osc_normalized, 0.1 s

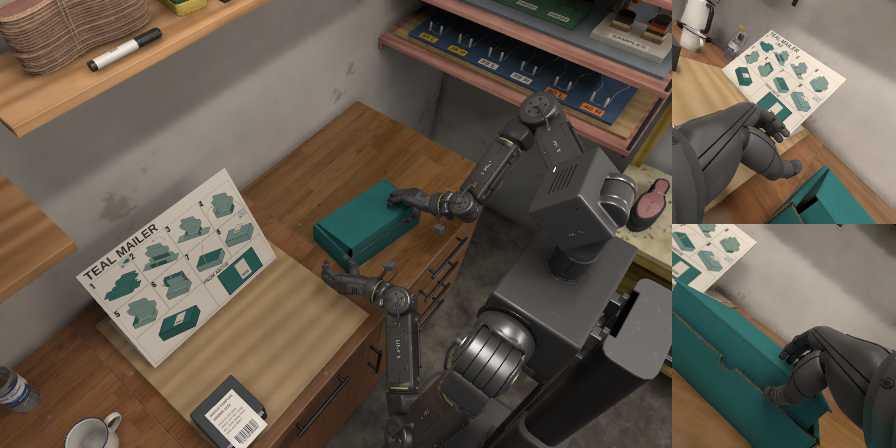R 487 -141 1009, 44 18 -88, 89 6 46, 44, tips 14 11 104, 17 66 105, 3 68 105, -11 66 102, -23 62 92. L 499 107 1035, 84 -49 -24, -50 -86 0, 35, tips 13 -15 104, 17 -63 105, 3 -63 105, -10 -63 102, -23 -65 92. Base. Camera 60 637 2082, 39 -47 -79, -76 -65 1

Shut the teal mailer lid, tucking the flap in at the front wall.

[-0.002, 0.006, -0.015, -0.029, 0.103, -0.005, -0.04, 0.000, 0.000, 0.000, 0.000, 0.000, 0.000, 0.000, 0.000, 0.000, 0.000, 0.000, 0.000, 0.000, 0.000, 0.000, 0.000, 0.000, 0.000, 0.000, 0.000, 0.000, 0.13, 0.000, 0.000, 0.000, 0.000, 0.000, 0.000, 0.000, 0.000, 0.000, 0.000, 0.000, 0.000, 0.000, 0.000, 0.000, 0.000, 0.000, 0.000]
